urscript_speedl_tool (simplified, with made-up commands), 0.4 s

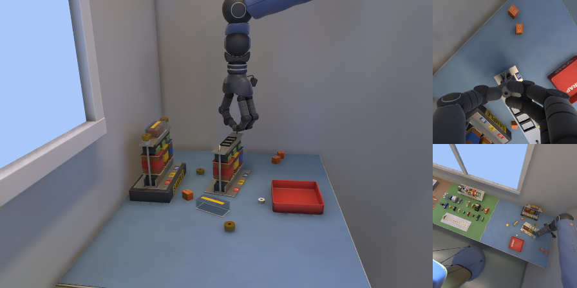R 60 324 1050, 0 100 0, 61 0 -79, 5, tips 0 -16 159, 15 12 160, -15 12 160. Base. Camera 1322, 0 34 94, 100 1 0

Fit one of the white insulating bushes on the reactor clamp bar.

speedl(in_tool([-0.001, 0.000, 0.006, 0.00, 0.00, 0.00]), a=5)
rq_move(255)
set_thumb([0.000, 0.000, 0.000])
set_index([0.000, 0.000, 0.000])
set_middle([0.000, 0.000, 0.000])
set_base([0.000, 0.000, 0.000])
